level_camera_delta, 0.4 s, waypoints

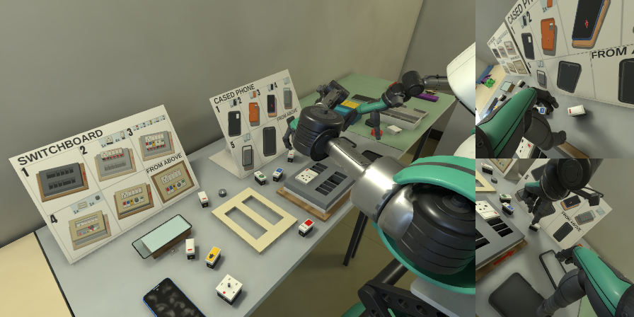R 431 508 871, 0 100 0, -83 0 56, 96, tips 15 -12 123, 21 106 124, 4 106 125, -13 107 122, -28 104 102. L 209 543 850, 5 100 -1, 100 -5 3, 47, tips 15 -16 124, 23 -78 125, 6 -78 126, -10 -40 66, -21 -39 59. Camera 633, -1 58 82, 100 2 0

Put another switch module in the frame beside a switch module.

R500500500t500500500i500500500m500500500r500500500l500500500 L484528534502539504501t500500500i500500500m500500500r500500500l500500500
